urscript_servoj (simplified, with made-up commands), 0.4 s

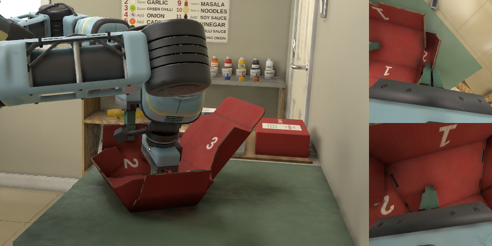R joints 130 16 -114 100 99 -55 76, 470 7 815, -1 23 -97, -4 97 23, 0. L joints 139 46 -109 116 99 -77 69, 457 198 896, 0 -3 -100, -4 100 -3, 2. Torso joints 358. Base. Camera 160 -1016 1192, 33 92 -20, 94 -33 4
right: servoj([2.2648, 0.2817, -1.9846, 1.7408, 1.7294, -0.9579, 1.3346])
right: rq_move(255)
left: servoj([2.4180, 0.8031, -1.9090, 2.0278, 1.7356, -1.3521, 1.2056])
left: rq_move(250)
set_torso([0.358])
set_base([0.000, 0.000, 0.0000])

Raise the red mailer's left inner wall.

right: servoj([2.2445, 0.2742, -1.9982, 1.7274, 1.7196, -0.9485, 1.3300])
left: servoj([2.4333, 0.5542, -1.9035, 1.9348, 1.7578, -1.4738, 1.3400])
left: rq_move(255)
set_base([0.000, 0.000, -0.0002])
